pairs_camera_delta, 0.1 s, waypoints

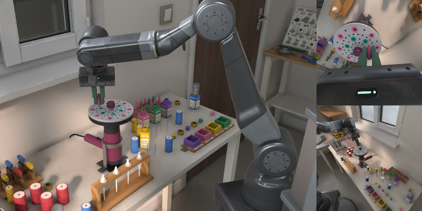R -198 -18 1225, -4 77 64, -99 4 -11, 11. Base. Camera 831, 2 -89 -46

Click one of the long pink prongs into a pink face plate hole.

position x=-6 y=+22 z=-13 rotation rx=-0.5 ry=-0.2 rz=+0.1 grip=-11 | base forward=+0 left=+0 turn_left=+0.0
